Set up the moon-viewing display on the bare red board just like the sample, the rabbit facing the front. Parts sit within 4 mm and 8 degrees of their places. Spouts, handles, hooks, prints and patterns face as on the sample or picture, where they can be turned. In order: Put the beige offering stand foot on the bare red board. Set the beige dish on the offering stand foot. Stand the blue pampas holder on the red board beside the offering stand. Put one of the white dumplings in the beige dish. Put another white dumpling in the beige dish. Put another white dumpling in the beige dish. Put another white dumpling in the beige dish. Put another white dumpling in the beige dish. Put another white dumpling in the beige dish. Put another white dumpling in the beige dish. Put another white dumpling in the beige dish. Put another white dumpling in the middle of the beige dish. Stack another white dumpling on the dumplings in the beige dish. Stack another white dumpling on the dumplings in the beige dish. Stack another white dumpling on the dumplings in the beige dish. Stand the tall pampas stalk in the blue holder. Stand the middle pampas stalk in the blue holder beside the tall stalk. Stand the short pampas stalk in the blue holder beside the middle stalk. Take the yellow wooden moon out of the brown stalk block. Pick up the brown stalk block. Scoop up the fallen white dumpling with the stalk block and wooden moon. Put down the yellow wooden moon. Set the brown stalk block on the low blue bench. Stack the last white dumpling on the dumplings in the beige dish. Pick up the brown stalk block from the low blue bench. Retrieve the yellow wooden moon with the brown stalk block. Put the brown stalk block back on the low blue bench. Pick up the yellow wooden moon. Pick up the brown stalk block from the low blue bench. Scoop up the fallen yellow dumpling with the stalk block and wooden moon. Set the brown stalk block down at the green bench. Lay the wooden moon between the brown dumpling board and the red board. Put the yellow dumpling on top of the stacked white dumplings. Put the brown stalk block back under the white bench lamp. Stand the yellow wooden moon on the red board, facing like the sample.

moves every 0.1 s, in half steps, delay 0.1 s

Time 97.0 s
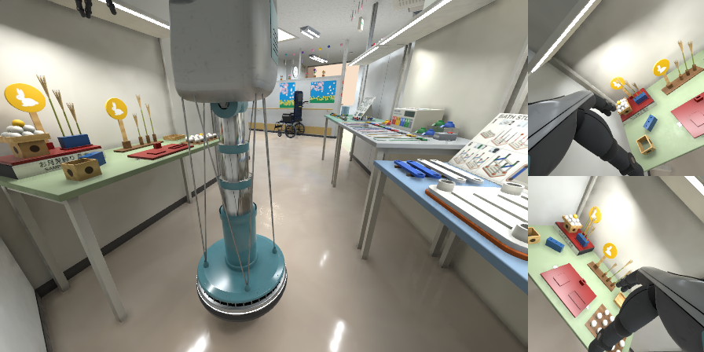C522 R405453563500600500401500517096t515488623i521606624m504606625e477354547 L355424458500600500599500484096t515512623i521394624m504394625e382393383

hold
B500497501
B502490503
B503480505
B505470508
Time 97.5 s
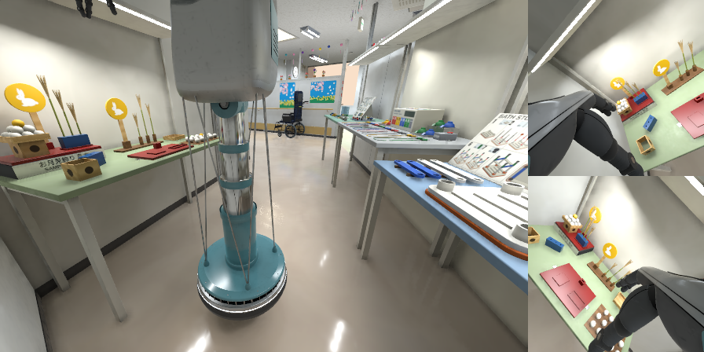C522 R404453565500600500401500516096t515488623i521606624m504606625e477354549 L355424460500600500599500484096t515512623i521394624m504394625e382393384

B506460510
B508452512
B509446514
B510441516
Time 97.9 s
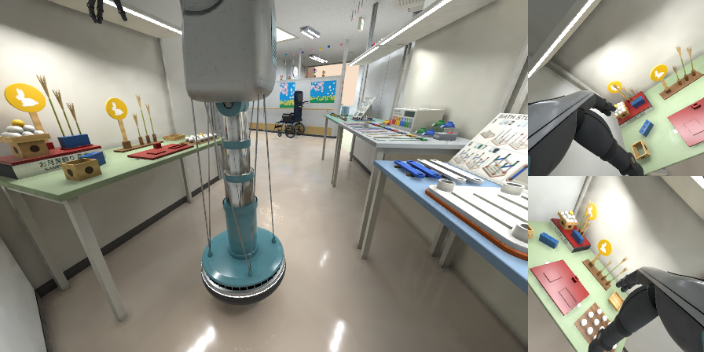C522 R400453582500600500401500513096t515488623i521606624m504606625e473354566 L355424475500600500599500488096t515512623i521394624m504394625e383393398

B510438517
B511435518
B511434518
B511435517
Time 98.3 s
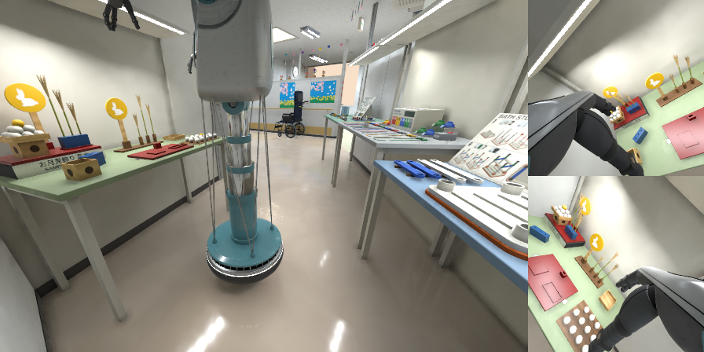C522 R392453606500600500400500508096t515488623i521606624m504606625e467354593 L353424497500600500600500493096t515512623i521394624m504394625e385393421

B511438516
B510442516
B509448514
B507454512
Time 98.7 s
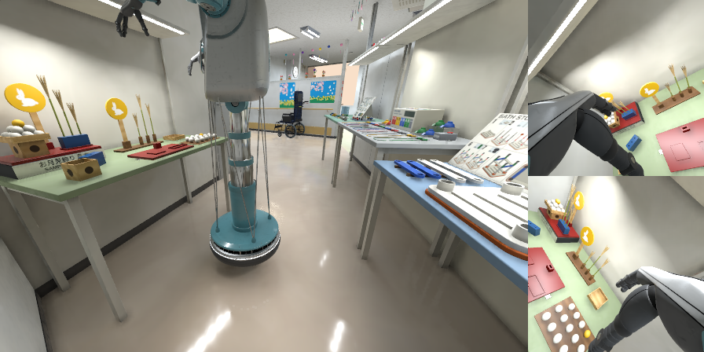C522 R383453630500600500400500502096t515488623i521606624m504606625e458354621 L349424519500600500600500498096t515512623i521394624m504394625e386393445

B506462510
B505470508
B503480506
B501490503
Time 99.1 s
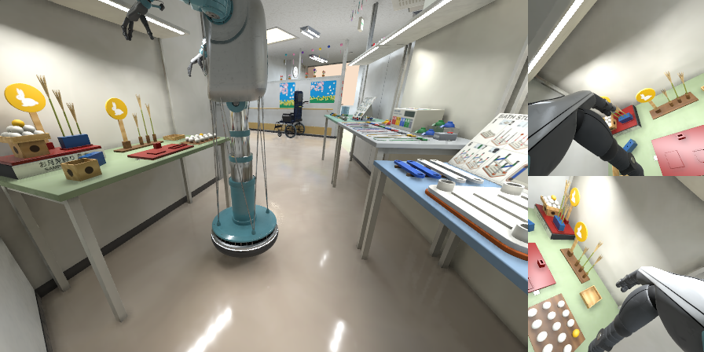C522 R378453643500600500400500500096t515488623i521606624m504606625e452354638 L347424532500600500600500501096t515512623i521394624m504394625e386393460

hold
hold
hold
hold
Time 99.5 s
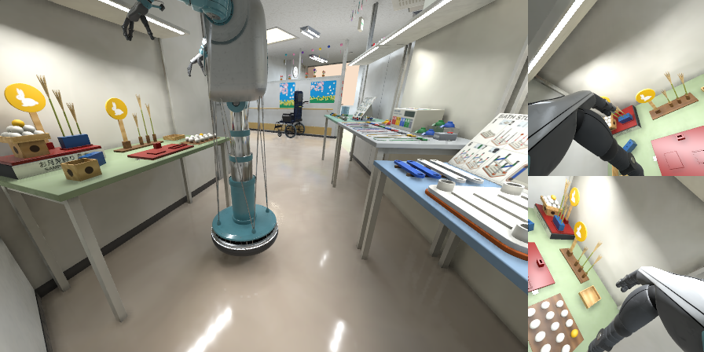C522 R378453643500600500400500499096t515488623i521606624m504606625e452354641 L347424532500600500600500501096t515512623i521394624m504394625e386393462

hold
hold
hold
hold
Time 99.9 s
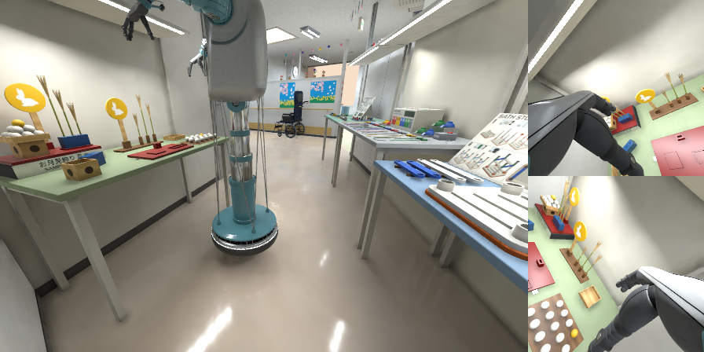C522 R378453644500600500400500499096t515488623i521606624m504606625e452354640 L347424532500600500600500501096t515512623i521394624m504394625e386393462

hold
hold
R500504500 L500504500
R500512500e498510498 L500512500e493528503
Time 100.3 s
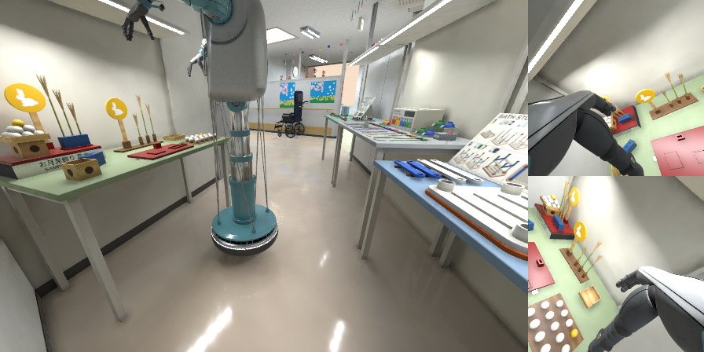C522 R378453644500600500400500499096t515488623i521606624m504606625e452354641 L347424532500600500600500501096t515512623i521394624m504394625e386393462

R500524500e497522495 L498524500e491552506
R498536500e497534495 L498538500e488564508
R498546500e496542499 L498546500e489568506
R500554500e493548505 L500556500e489574506
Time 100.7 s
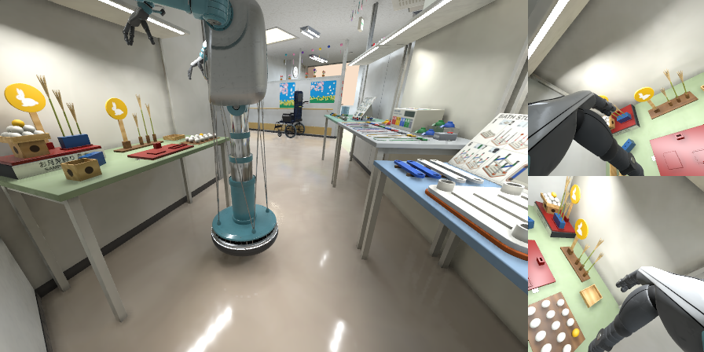C522 R377459644500600500400500499096t515488623i521606624m504606625e451358640 L347430532500600500600500501096t515512623i521394624m504394625e384402463

R500552500e493546505 L502554500e489570506
R500544500e496542499 L500544500e491558504
R500544500e498542500 L498542502e491556506
R500540500e498540498 L500540500e491554506
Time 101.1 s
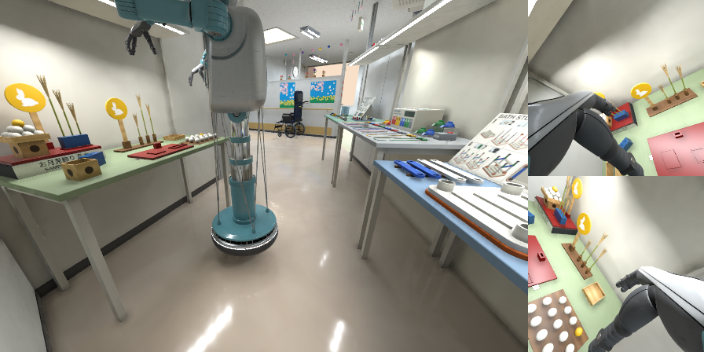C522 R377470644500600500400500499096t515488623i521606624m504606625e450368641 L347441532500600500600500501096t515512623i521394624m504394625e382416464

R500542500e498540500 L500542500e491554504
R500540500e498538498 L500540500e491552504
R500542500e498540498 L500542500e491554506
R500540500e498540498 L500542500e491554506
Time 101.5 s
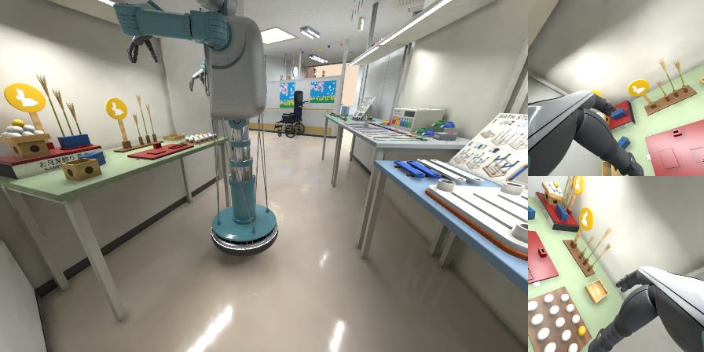C522 R377479644500600500400500499096t515488623i521606624m504606625e449377641 L347450532500600500600500501096t515512623i521394624m504394625e380428465

R500542500e498540500 L500542500e491554506
R500542500e496540497 L500540500e491554506
R500542500e497540495 L500542500e488556508
R500540500e497540493 L500542500e488556508
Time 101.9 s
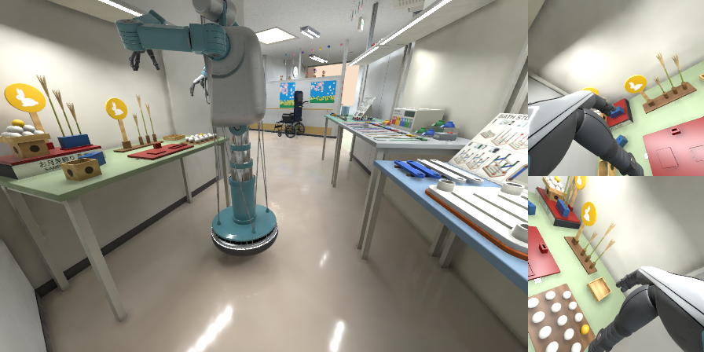C522 R377488644500600500400500499096t515488623i521606624m504606625e449385640 L347459532500600500600500501096t515512623i521394624m504394625e378440466

R500542500e499540496 L500542500e489552506
R500542500e498540498 L500540500e489544502
R500536500e500536492 L502534500e490534500
R502524500e505528487 L502524500e490524500
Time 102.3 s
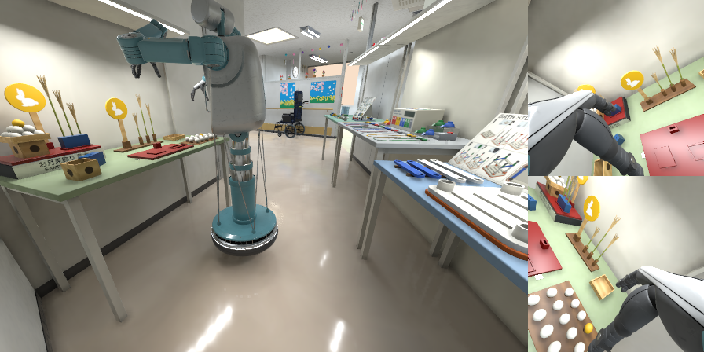C522 R377497644500600500400500499096t515488623i521606624m504606625e448394640 L347467532500600500600500501096t515512623i521394624m504394625e375451467

Re507518493 L502512498
hold
hold
hold
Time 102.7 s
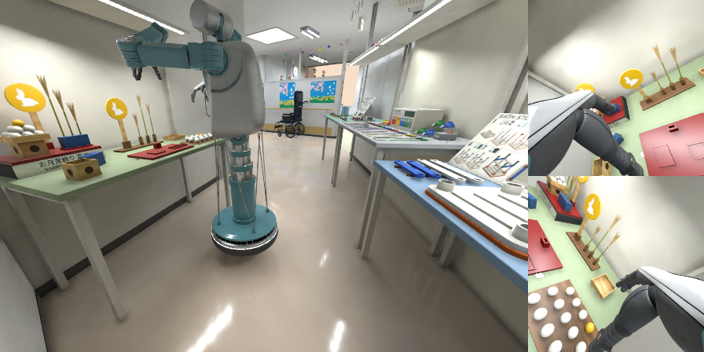C522 R378498644500600500400500499096t515488623i521606624m504606625e450398638 L347469532500600500600500501096t515512623i521394624m504394625e374454467

hold
hold
hold
R495500505502500502500
R484500511503500507500
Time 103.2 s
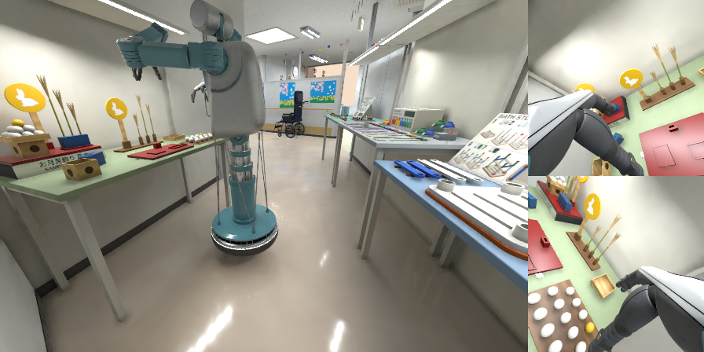C522 R378499644500600500400500499096t515488623i521606624m504606625e449398638 L347470532500600500600500501096t515512623i521394624m504394625e374454467

R473498521502502511500
R465494530503502515500
R458492538504504519500
R450494545508504522500
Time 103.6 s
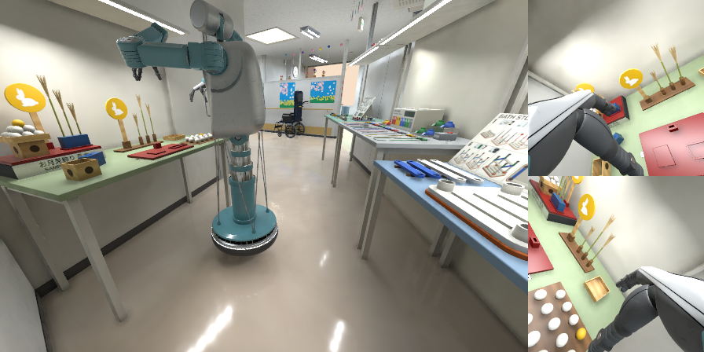C522 R372498648493600502400493500096t515488623i521606624m504606625e451402643 L347470532500600500600500501096t515512623i521394624m504394625e374454467

R443494552508506522500
R440494557507510524500e508566553
R436496563509514524500e509580557
R438502567509516524500e503590556
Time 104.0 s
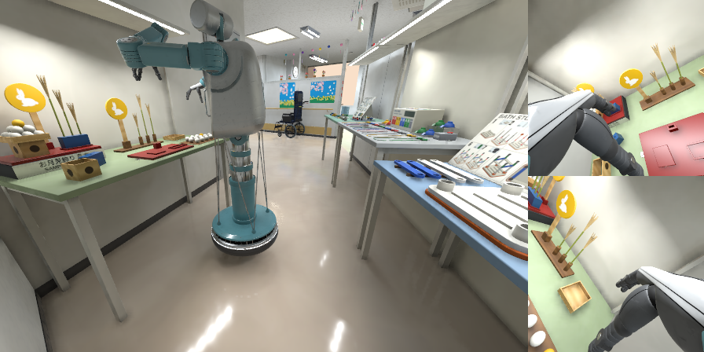C522 R360496659477597507403477504096t515488623i521606624m504606625e452413653 L347470532500600500600500501096t515512623i521394624m504394625e374454467

R437508569508518522500e496598552
R438516567506520520500e489606547
R439524561503520515500e480610539
R440536555502522511500e472612529
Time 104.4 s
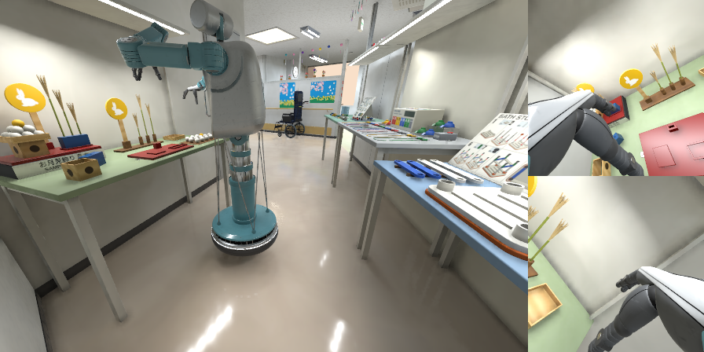C522 R346498673464592516409461515096t515488623i521606624m504606625e451432664 L347470532500600500600500501096t515512623i521394624m504394625e374454467

R442546545501522504500e457616520
R443556531498522500500e453614509
R444562515495518495500e445610497
R447574500492516490500e437600487
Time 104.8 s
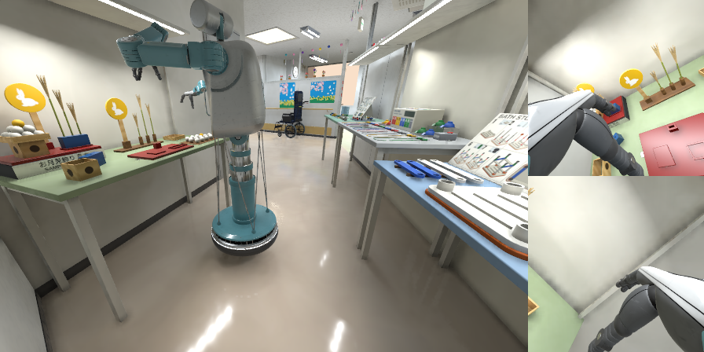C522 R334506683463590522414458529096t515488623i521606624m504606625e443456668 L347469532500600500600500501096t515512623i521394624m504394625e374454467

R446572483490512488500e435592477
R448574465489508485500e431582470
R453576450487504481500e432574462 L500500500
R455568438487500481500e433562458
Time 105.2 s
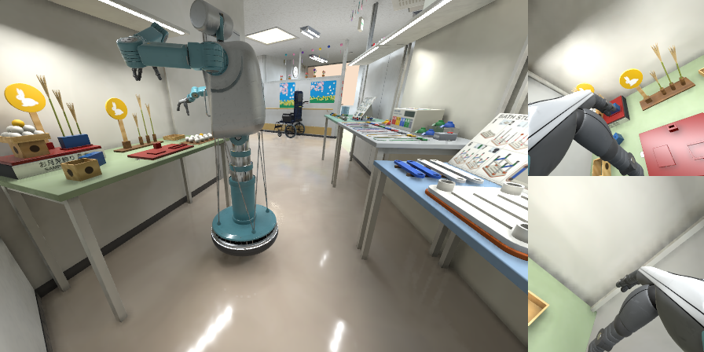C522 R323523680474595517413469539096t515488623i521606624m504606625e429476663 L347470532500600500600500501096t515512623i521394624m504394625e374454467

R461560431487498481500e438552455
R466552428489494482500e442542456
R470546427489492482500e447534457
R475538432491492484500e453528460
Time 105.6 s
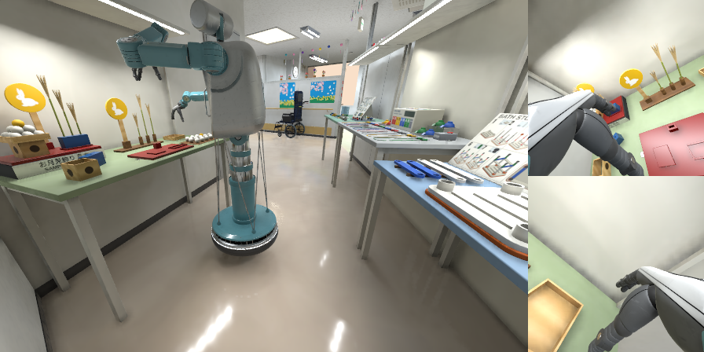C522 R315536665488599508409485540096t515488623i521606624m504606625e416487654 L347470532500600500600500501096t515512623i521394624m504394625e374454467

R480528439493492486500e462520464
R484520450494494491500e469514469
R489514461495494493500
R495508476497496495500
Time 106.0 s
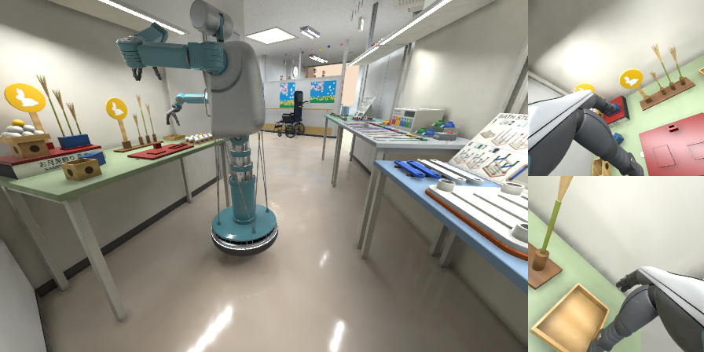C522 R311543652498600502406497535096t515488623i521606624m504606625e408492646 L347469532500600500600500501096t515512623i521394624m504394625e374454467

R498504489
hold
hold
R500510500 L496508489e502494482
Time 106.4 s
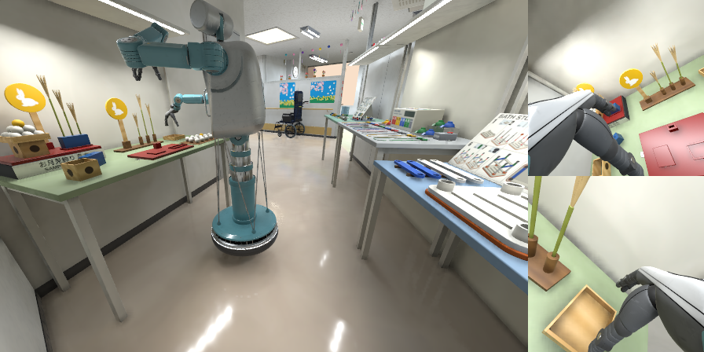C522 R310544649500600500406500534096t515488623i521606624m504606625e406493645 L347470532500600500600500501096t515512623i521394624m504394625e374454467

R500522500 L490518478500502500500e504490460
R500540500498500500500 L482534456500504500500e510490431
R500550500 L476550438500506500500e518490412
R500542500 L470560427500506500500e523510407
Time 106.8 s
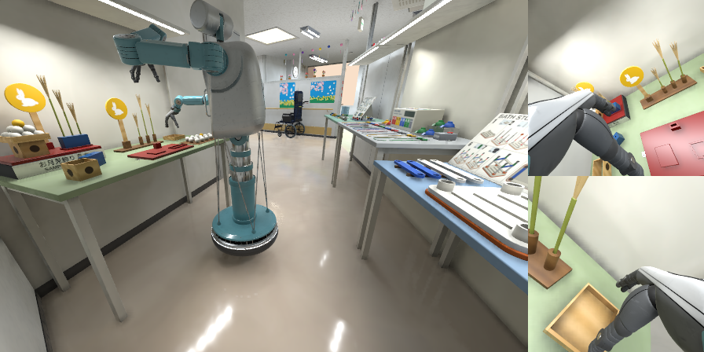C522 R310548649500600500406500534096t515488623i521606624m504606625e406494644 L345473527500600500600500500096t515512623i521394624m504394625e375452459

R500528500 L469562422500508500500e526532413
R500516500 L467566420500508498500e531544416
L467566420500508500500
L467564420500506500500
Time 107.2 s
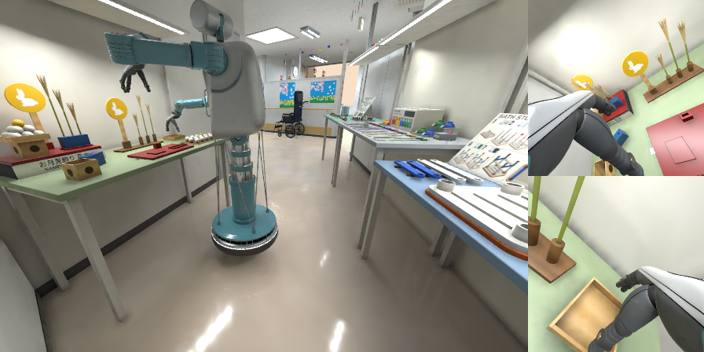C522 R310555649500600499406500534096t515488623i521606624m504606625e405496642 L339487511500600500600500494096t515512623i521394624m504394625e381457441

L469564420500506500500e538548440
R500500500 L467564420500506500500e542544443
L467566420500508500500e543534447
L467564420500508500500e542524453
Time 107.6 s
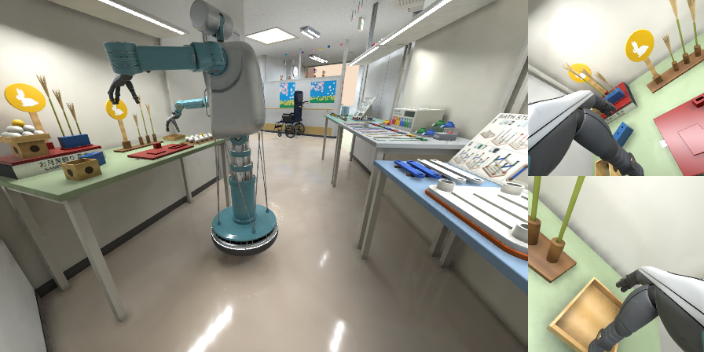C522 R310555649500600499406500534096t515488623i521606624m504606625e405496642 L332501494500600500599500489096t515512623i521394624m504394625e389467427

L467564420500506500500
L467564422500506500500
L467566420500506502500
L467566420500506502500
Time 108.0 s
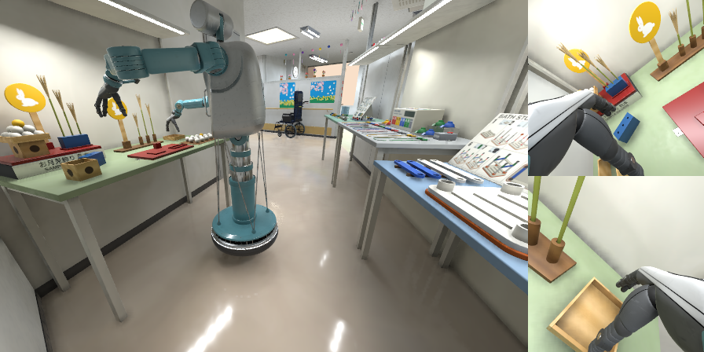C522 R310555649500600499406500534096t515488623i521606624m504606625e405496642 L325514477501600500599499484096t515512623i521394624m504394625e397472419

L467564420500508500500
L467564422500508500500
L467564422502506500500
L469564420500506500500
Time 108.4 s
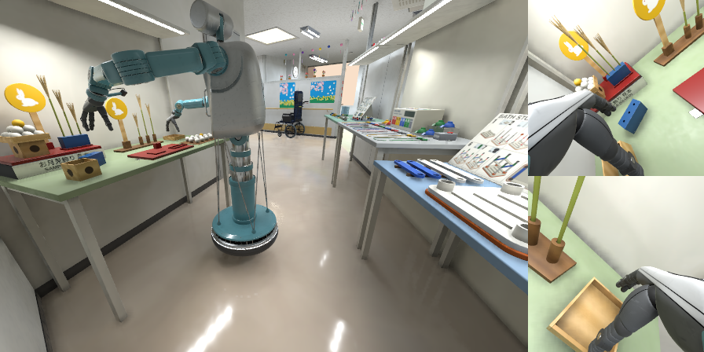C522 R310555649500600499406500534096t515488623i521606624m504606625e405496642 L318528460501600500598499478096t515512623i521394624m504394625e402476415

L467564420500506502500e496514507
L468562424500508502500
L471556431
L480542449500504502500
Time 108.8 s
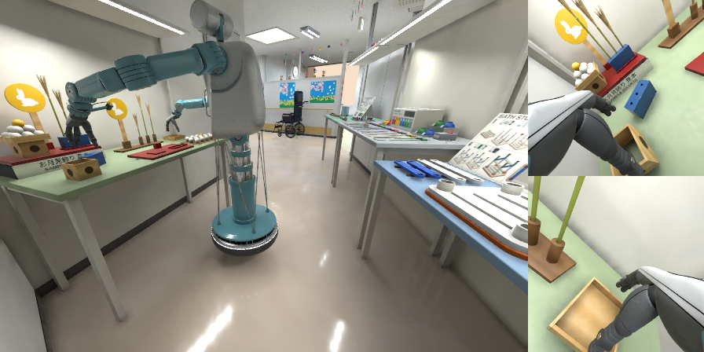C522 R310555649500600500406500534096t515488623i521606624m504606625e405496642 L311542443500600500596500474096t515512623i521394624m504394625e402479417

L486524469
L493512484498502500500
hold
hold
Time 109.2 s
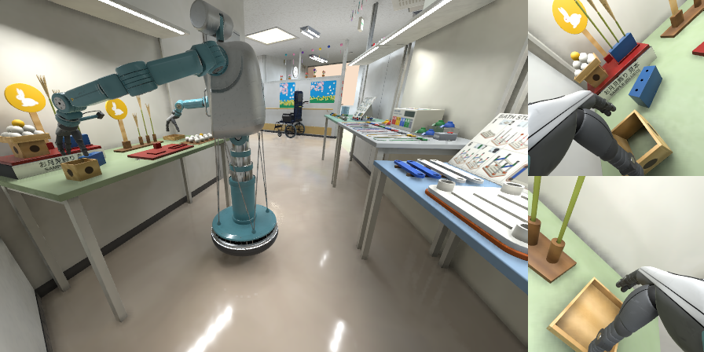C522 R310555649500600500406500534096t515488623i521606624m504606625e405496642 L308548436500600500596500472096t515512623i521394624m504394625e400482420

hold
L500510500
L500522500
L502538500
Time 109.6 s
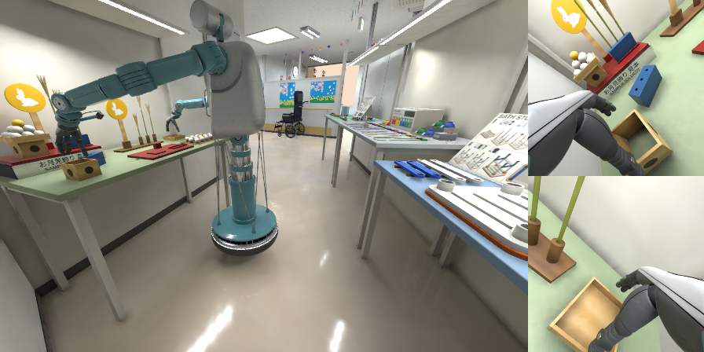C522 R310555649500600499406500534096t515488623i521606624m504606625e405496642 L308549436500600500596500471096t515512623i521394624m504394625e399483421

L502548500
L500542500
L500530500
L500514500
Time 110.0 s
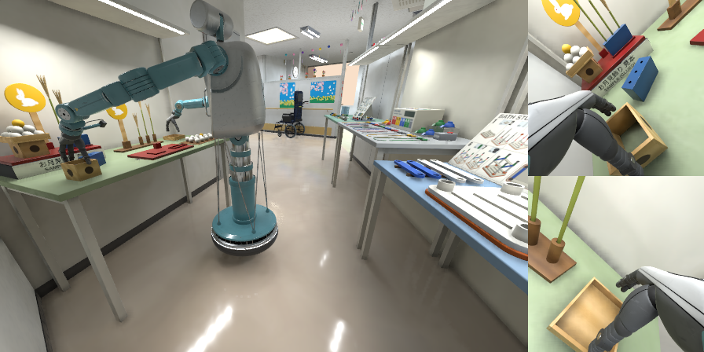C522 R310555649500600499406500534096t515488623i521606624m504606625e405496642 L308557436501600500596499471096t515512623i521394624m504394625e399487424

hold
hold
Lt500498501i500502501m500503500
Lt500492501i500508501m500508500
Lt500489501i500511501m500512500
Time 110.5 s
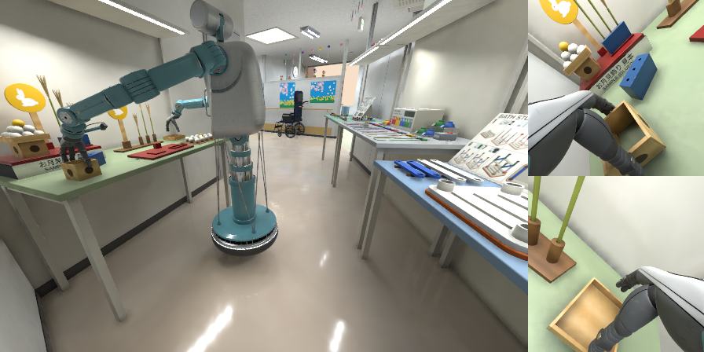C522 R310555649500600499406500534096t515488623i521606624m504606625e405496642 L308559436500600500596500471096t515511624i521396625m504395625e398488425

Lt500488500i500513500m500512500
Lt500498500i500501500m500501500
Lt500492501i500503501m500500501
Lt500485502i500507502m500502500
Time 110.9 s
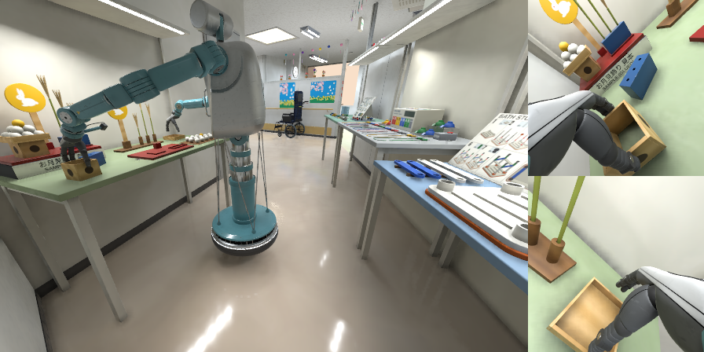C522 R310555649500600499406500534096t515488623i521606624m504606625e405496642 L308559436500600500596500471083t516503624i521404625m504404625e398488425

Lt500480501i500512501m500506500
L500498500t500482501i499513501
L500488500i499514501m500507500
L501474504t501482501
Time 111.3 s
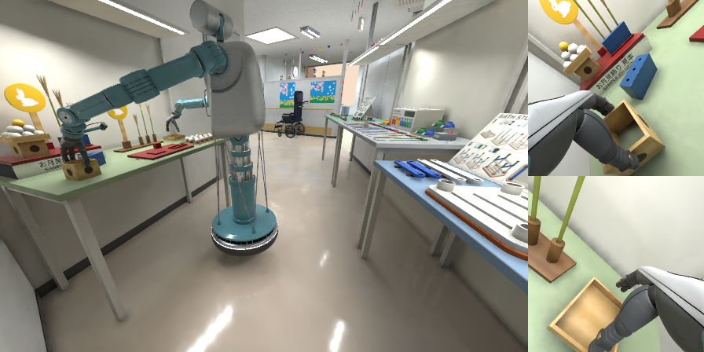C522 R310555649500600499406500534096t515488623i521606624m504606625e405496642 L308559436500600500596500471080t515500625i521405626m504404626e398488425

L508464522i500513501
L516462544
L525474568500502500500e513480478
L533488588
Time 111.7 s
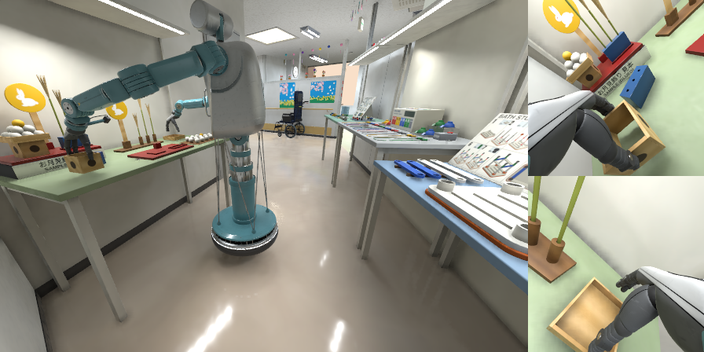C522 R310555649500600499406500534096t515488623i521606624m504606625e405496642 L310552442500600500596500471080t515500625i521405626m504405626e400485421

L537496599
L537498601500502498500
L537496601
L537496601502502500500
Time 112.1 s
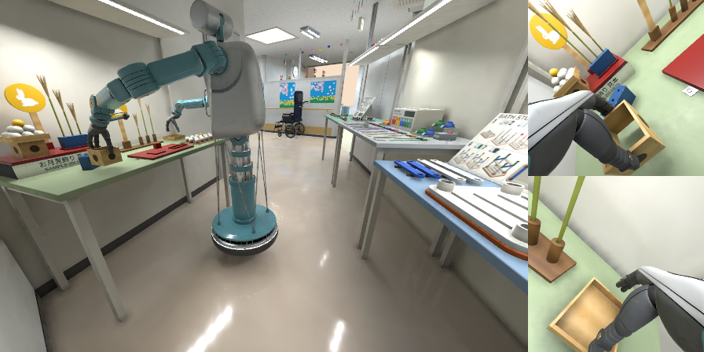C522 R310555649500600499406500534096t515488623i521606624m504606625e405496642 L318551462500600499595499470080t515500625i521405626m504405626e402484419

L537496601502502500500
L537496601
L535496601500502498500e477514534
L535496601e476514540
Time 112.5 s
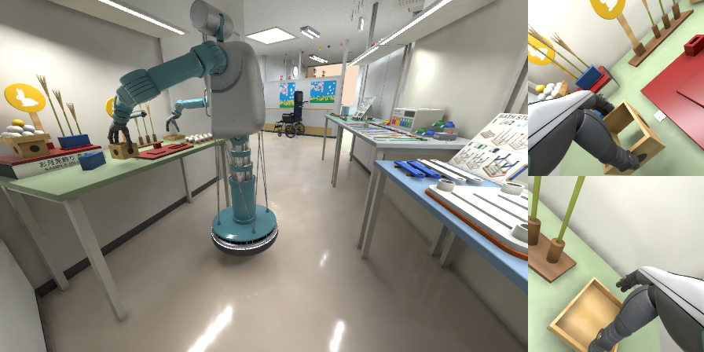C522 R310555649500600500406500534096t515488623i521606624m504606625e405496642 L326550484500600500595500469080t515500625i521405626m504405626e399488424

L535496599500504500500e477518544
L537496599e476522548
L537498599t502481501i499512501e475522554
L535498599500502500500
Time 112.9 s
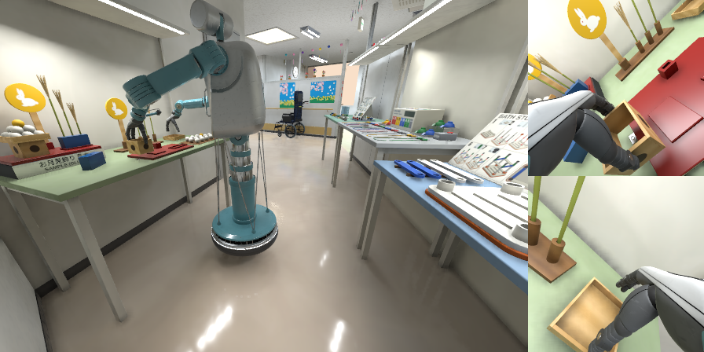C522 R310555649500600499406500534096t515488623i521606624m504606625e405496641 L333549505500600500594500467080t515500625i521405626m504405626e394492433

L533498590
L528502573
L517512546
L508520522
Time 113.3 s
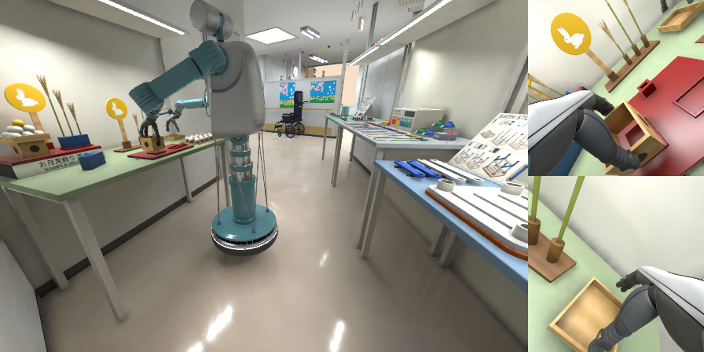C522 R310555649500600500406500534096t515488623i521606624m504606625e405496642 L339549523500600500594500467080t516500625i521405626m504405626e390496445

L503516507
hold
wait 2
L498502498
L499506496
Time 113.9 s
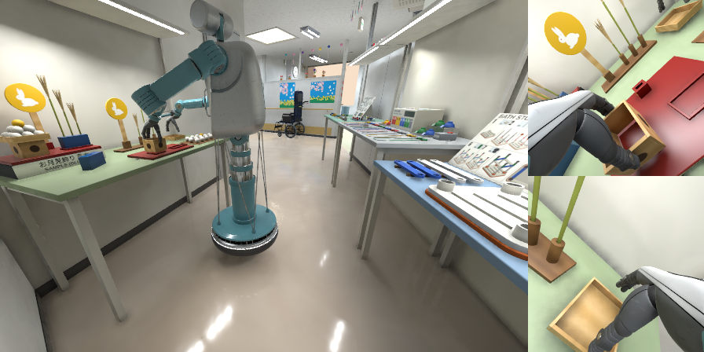C522 R310555649500600499406500534096t515488623i521606624m504606625e405496642 L340552524500600500594500467080t516500625i521405626m504405626e390498448

L499510494
L501510496500502500500
L500512498
L500512500500500500500t500482500
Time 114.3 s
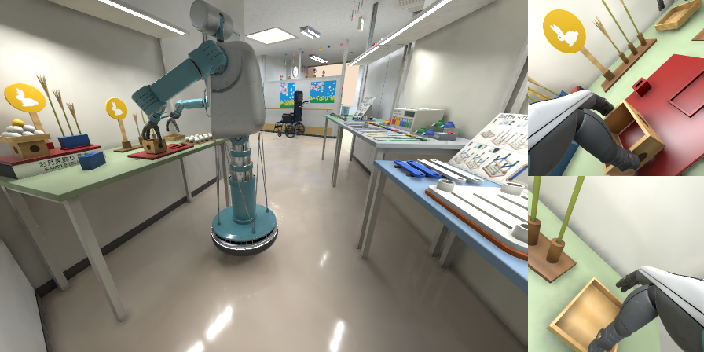C522 R310555649500600499406500534096t515488623i521606624m504606625e405496642 L340553524500600500594500466080t516500625i521405626m504405626e391499447

L500512500
hold
hold
L500502500
